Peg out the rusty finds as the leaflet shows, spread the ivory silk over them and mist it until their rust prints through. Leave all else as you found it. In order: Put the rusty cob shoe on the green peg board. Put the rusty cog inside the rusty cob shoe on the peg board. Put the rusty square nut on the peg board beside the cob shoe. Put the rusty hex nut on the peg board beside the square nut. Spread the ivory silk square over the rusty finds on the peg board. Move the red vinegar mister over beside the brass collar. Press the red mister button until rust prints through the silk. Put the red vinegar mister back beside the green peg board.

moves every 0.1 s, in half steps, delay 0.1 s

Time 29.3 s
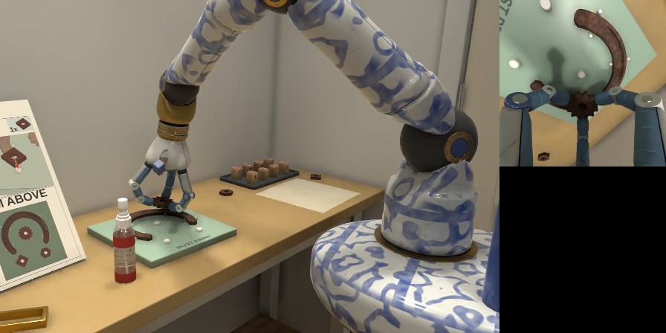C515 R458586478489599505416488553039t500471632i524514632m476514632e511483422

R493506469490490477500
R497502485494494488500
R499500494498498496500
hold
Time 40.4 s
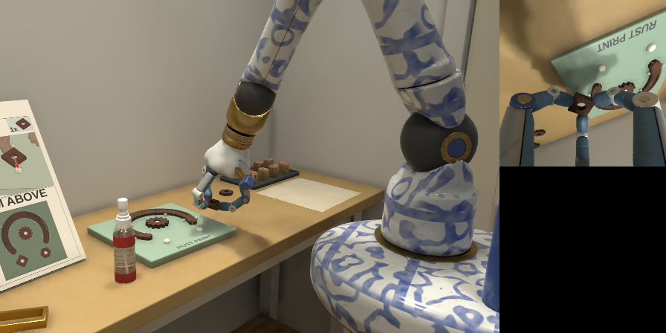C515 R480584474470594514405469504031t500477632i522512631m480510632e535463427

R438506416484498478500
R442510422486498476500
R449512429487498472500
R461510449489498471500
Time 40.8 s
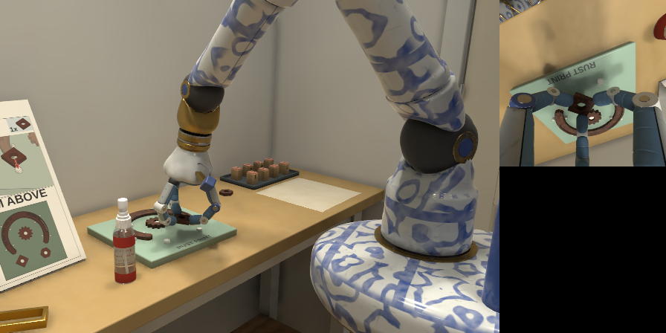C515 R468587456489599504401489505031t500477632i522512631m480510632e523473413

R476508469493498477500
R490504487494500488500
R497502498498500496500
hold
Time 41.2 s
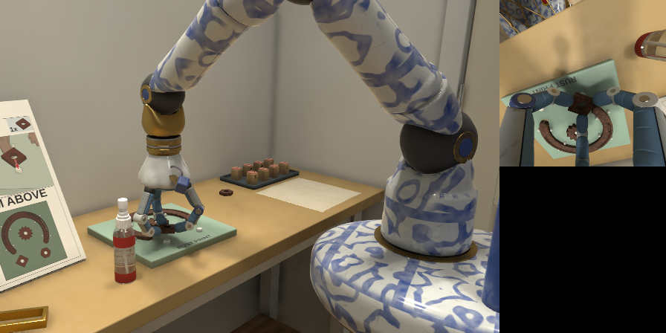C515 R465588452501600500400501504031t500477632i522512631m480510632e517479410

R500500500499500502500
hold
hold
R501510498500502500500e493508492
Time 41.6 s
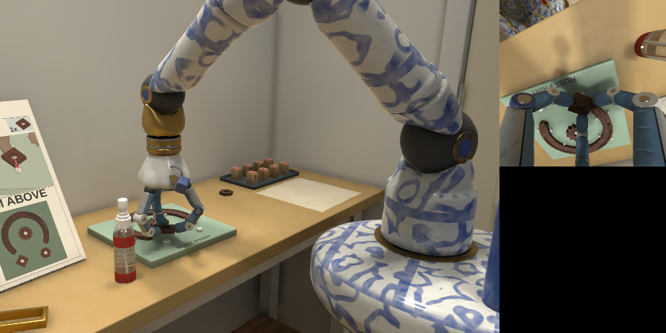C515 R465588452500600500400500504031t500477632i522512631m480510632e517479411

R500522497
R500526497500502500500
R500524500
R502514501
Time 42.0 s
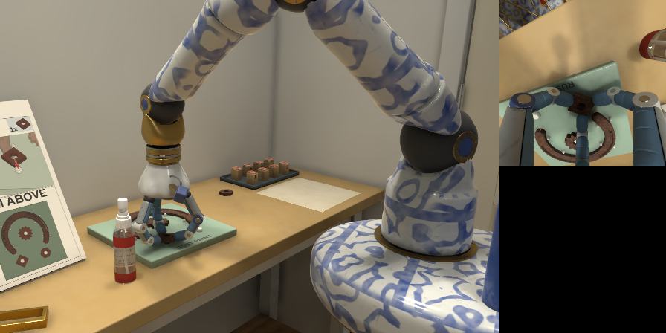C515 R465593452500600500400500506031t500477632i522512631m480510632e515482410

hold
hold
Rt500502499i496498499m504498498
Rt500499500i499500500m501500500
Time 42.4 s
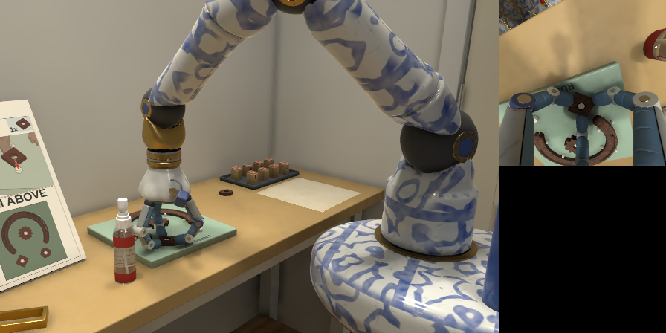C515 R465594452500600500400500506031t500477632i522512631m480510632e515482410

Ri501500500m499500500
Rt500498500i501501500m498501500
Rt500498500i502501500m498501500
Rt500497500i502502500m497502500
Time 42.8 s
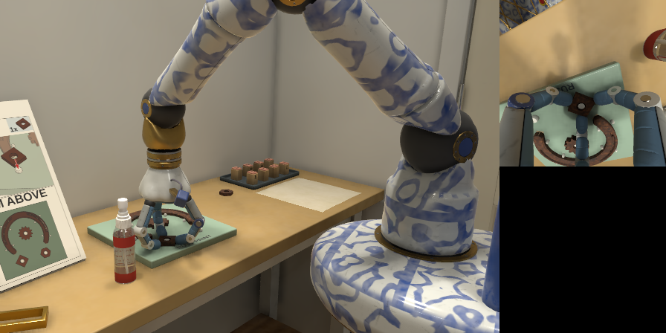C515 R465594452500600500400500506035t500474632i524513632m478511632e515482410

Ri503502500
hold
hold
hold
hold
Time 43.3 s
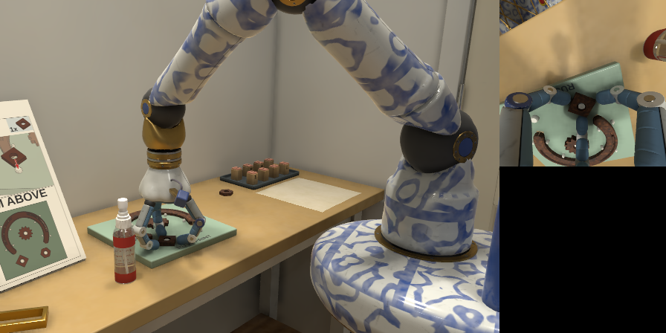C515 R465594452500600500400500506040t500472632i526514632m476512632e515482410

hold
R500492500
R500482503
R505474514500500503500t500499500i499500500m498502500
R508470529502502507500
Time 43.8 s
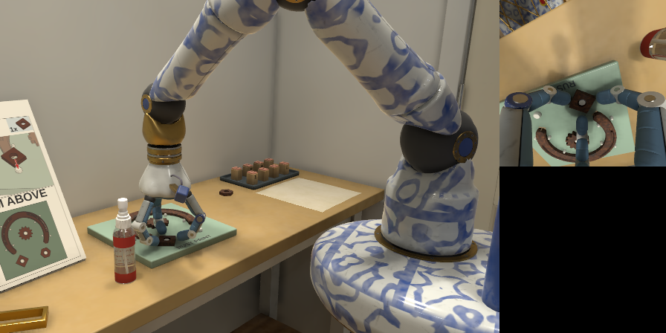C515 R465590453499600500400499506041t500472632i526514632m476513632e516480411

R514472547506504515500i499500501m499502501
R520480559507504523500t500499501
R522484563509504527500e537462537
R521488564512504530500e539464538
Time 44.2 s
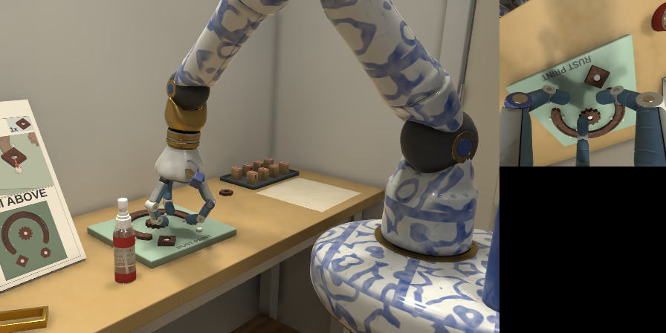C515 R469585465483598505402483508043t500471633i526514633m475515633e523472418

R521490564515506529500
R520492562516506528500
R517494546514504521500
R511496531511502516500
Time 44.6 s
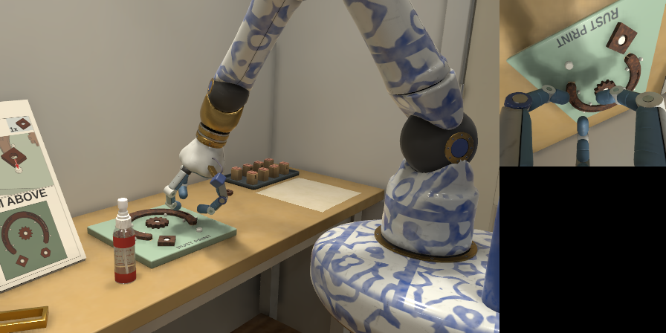C515 R473584478464592517408463509043t500470633i526514633m475515633e532465429

R509498525509502512500
R510498523507502511500e520490536
R510498523509502512500e507496513
R513500533512504514500e480510474
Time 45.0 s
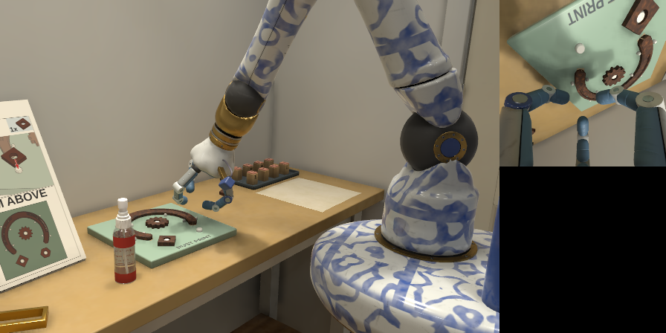C515 R474583484457587523412454508043t500470633i526514633m475515633e536463437

R516498545517506521500e455524447
R514492557521506522500e448530449
R516490568517506511500e455530473
R517496566507506498500e475518509
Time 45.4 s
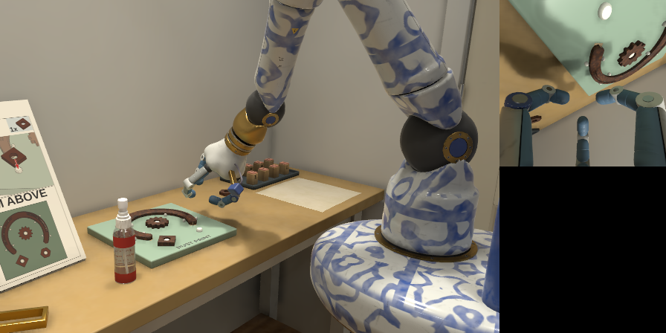C515 R478582496448578535418443505043t500470633i526514633m475515633e527468428

R516500564498508486500e506496551
R516502561492508478500e529484576
R513498555490506480500e527490569
R509494550491504483500e503504538
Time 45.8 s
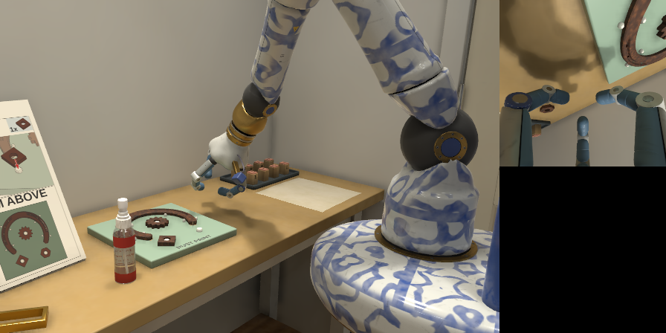C515 R481582509460585533412454512043t500470633i526514633m475515633e530467442

R511498551486504482500
R516504558483506476500
R518508565481506472500
R518510568480506474500
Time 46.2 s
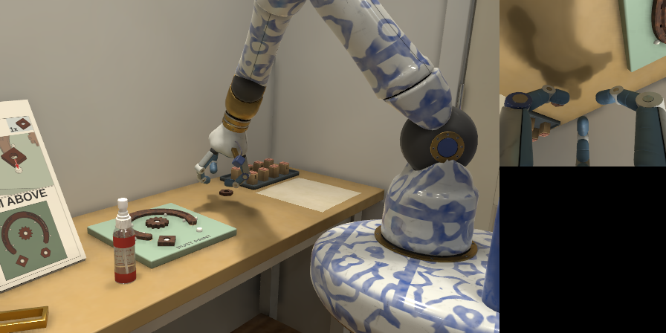C515 R485583522477594523406472520043t500470633i526514633m475515633e519476445

R518512565478506476500
R516514561476504476500
R512514550476504479500
R507510533479504484500
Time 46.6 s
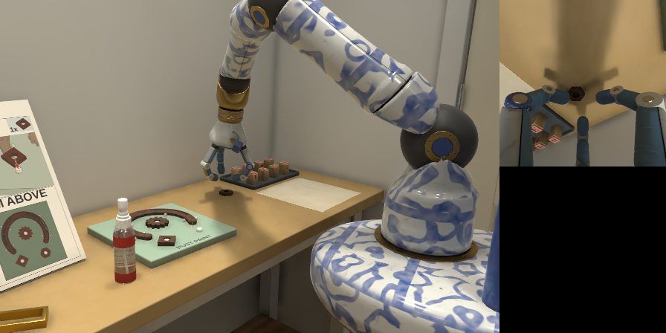C515 R489586535495600506404494526043t500470633i526514633m475515633e510490459

R504506518487502490500
R502502507494502495500
hold
hold
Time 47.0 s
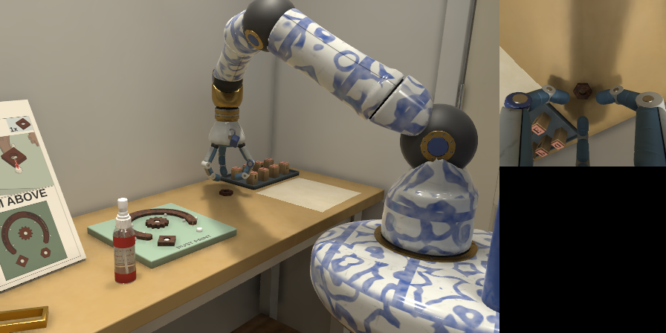C515 R490587537501600500404501528043t500470633i526514633m475515633e509495464

R500516497e492508497
R500532497e490516500
R501538498e492518504
R502538501
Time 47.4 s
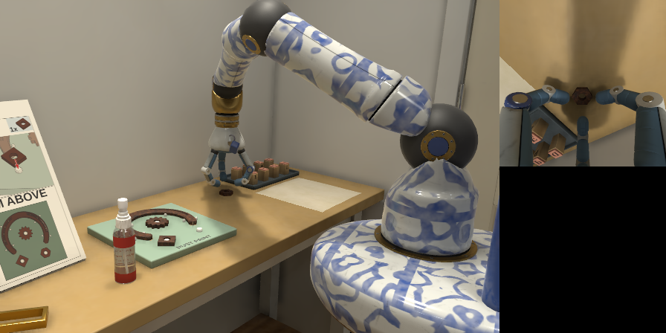C515 R490593536500600500404500528043t500470633i526514633m475515633e508498464

R500532500
R500526500
R501514498
hold
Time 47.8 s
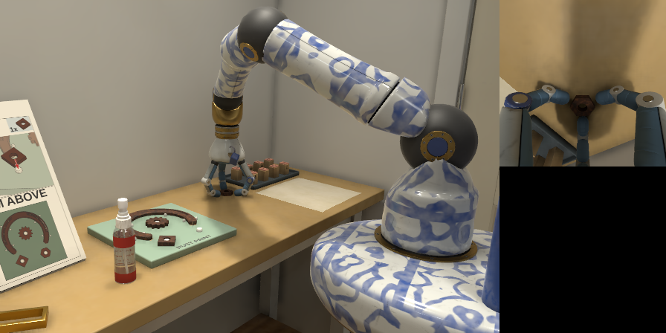C515 R490597537500600500404500528042t500471632i525515632m475515632e507500465

R500506500500500500500m499500501
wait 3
R500504500t500503500i498499501m501499501
Rt500505501i496498501m504498501
Rt500505500
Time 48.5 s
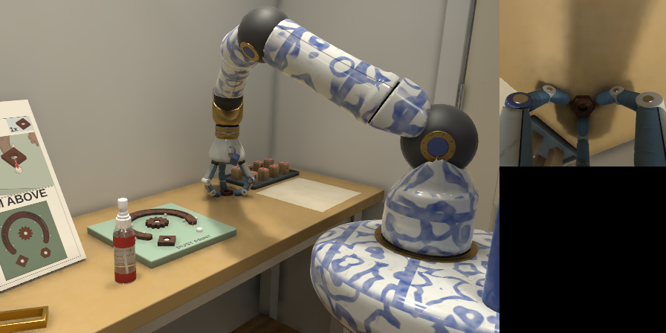C515 R490597537500600500404500528039t500473632i524514632m476514632e507500465

Rt500504500i496498500m504497500
Rt500503500i496498500m504497500
Ri496498500m504497500
Rt500502501i496498501m504498501
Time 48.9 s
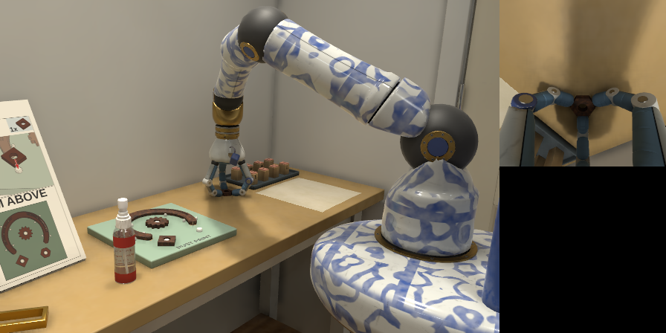C515 R490597537500600500404500528029t500477632i520512632m480511632e507500465

Rt500499500i500499500m501500500
Rt500501498i497498498m503498498
Rt500503497i495497496m506497496
Rt500503498i495497497m505497497
Rt500504499i494497498m506497498
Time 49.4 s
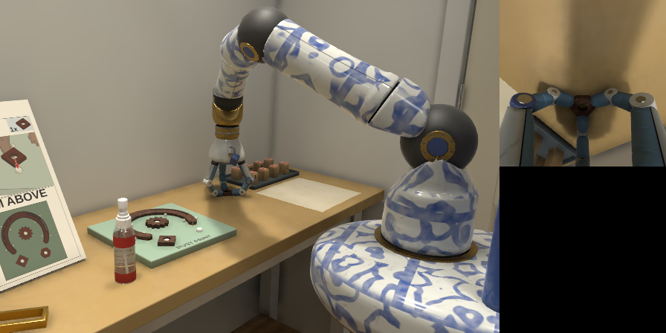C515 R490598537500600500404500528027t500478631i519510631m481511631e507500465

Rm505497498
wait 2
R498492499
R498482496
R498470480505502504500
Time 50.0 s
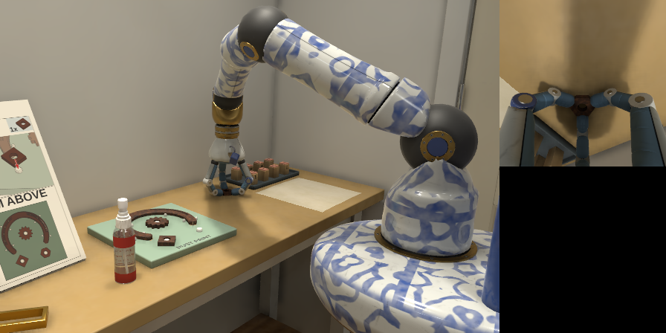C515 R489596536500600500404500528027t500478632i518510632m481510632e507499464

R497464462511504509500
R493464444516508515500
R492470433520512520500e523430419
R491478430517514524500e532434423
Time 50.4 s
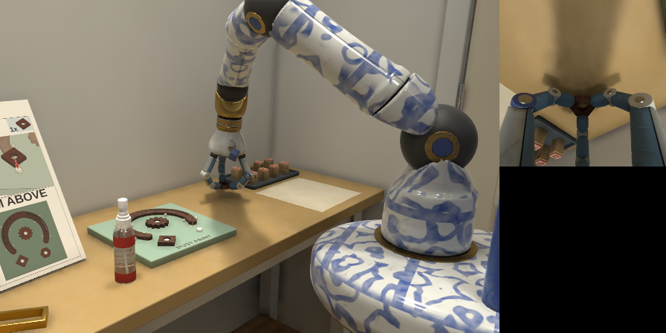C515 R488589525489599512407486533027t500478632i518510632m481510632e511485450

R491484427516512525500e544436438
R491488427514512524500
R493492428512512524500
R492496433508510526500
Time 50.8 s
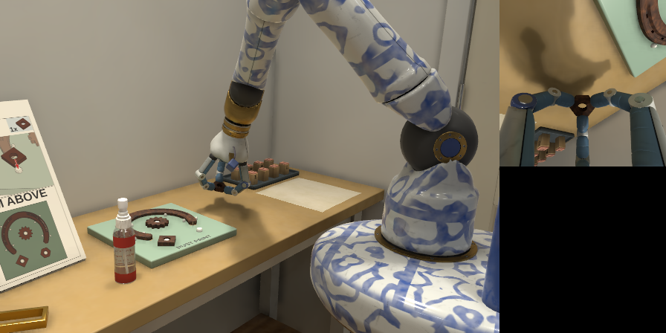C515 R485586509472593525415464539027t500478632i518510632m481510632e523471439

R494496437504508524500e558458500
R494498437499510514500e539474492
R490500431489510504500
R487502432481510495500
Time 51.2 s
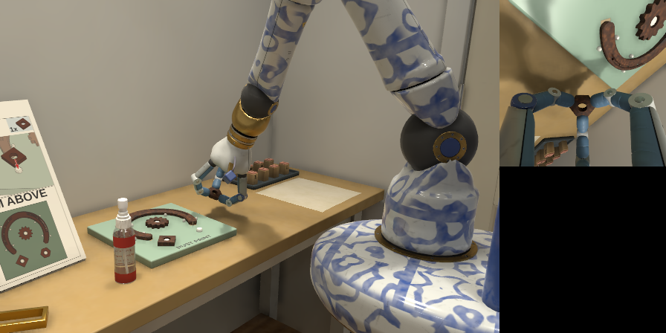C515 R483585495464589526423455545027t500478632i518510632m481510632e533464438

R488502437477510487500
R488504437475510480500
R488504435474512478500
R488504435478514476500
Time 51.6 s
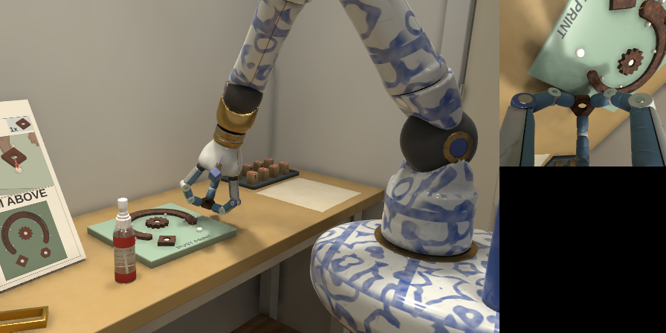C515 R481586480477597512423475558027t500478632i518510632m481510632e527468425

R488506437482514474500
R491506447485512473500
R493504464487510477500
R495502481491508483500
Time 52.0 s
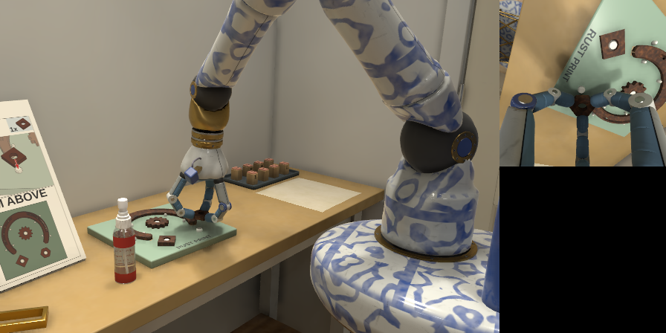C515 R479588468497600502426496567027t500478632i518510632m481510632e520475416

R497502490
R500500497e496506492
Re499504494
hold
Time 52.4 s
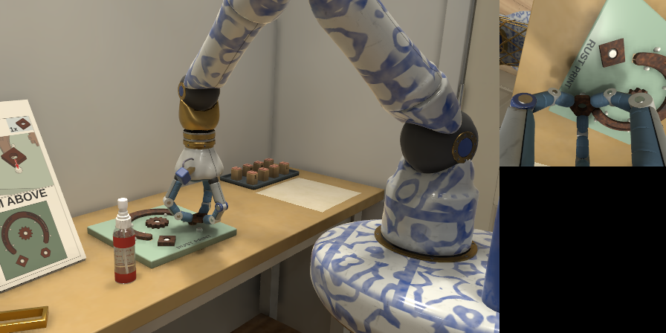C515 R479588467500600500426500568027t500478632i518510632m481510632e518477414

R499504502
R500516500
R503524500
R503526500
